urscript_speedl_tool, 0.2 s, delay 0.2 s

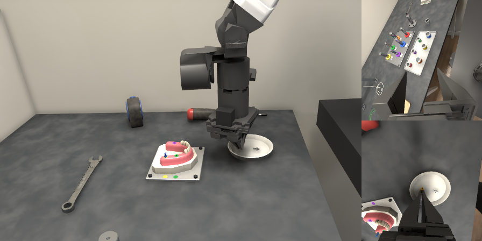R 95 353 565, -2 100 -3, 87 0 -49, 4. L 158 164 -124, -45 70 55, 89 34 30, 75. Camera 370, -4 45 89, 100 9 0

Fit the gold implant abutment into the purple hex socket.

speedl(in_tool([-0.006, -0.001, -0.104, 0.16, -0.07, 0.31]), a=5) # right
rq_move(245) # right
speedl(in_tool([0.000, 0.000, 0.000, 0.00, 0.00, 0.00]), a=5) # left
rq_move(0) # left
